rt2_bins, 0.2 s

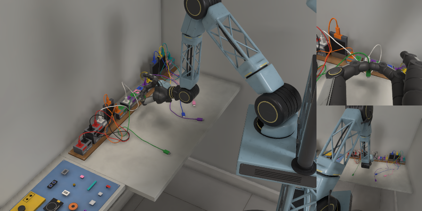R 712 -285 967, 91 -23 -34, -15 -96 25, 0, tips 0 -12 159, 30 94 176, 0 8 161, -30 95 176. Base. Camera 116 1434 2290, 22 -76 -61, -96 -27 -2

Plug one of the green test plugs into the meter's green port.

0 152 109 125 139 91 130 255 128 128 128 128 128 128 128 128 128 128 128 128 128 128 128
